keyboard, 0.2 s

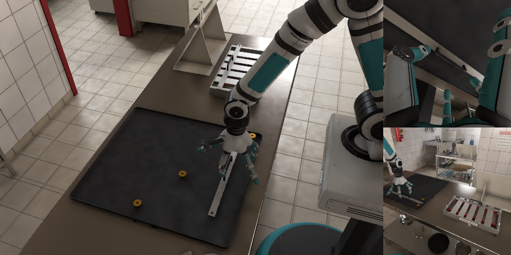R 107 868 737, 0 100 0, 62 0 79, 112, tips 0 -64 147, 113 -37 129, 38 52 147, -37 51 146, -106 -35 135. Base. Camera 933, -3 69 72, 100 4 0

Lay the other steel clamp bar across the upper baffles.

> f8
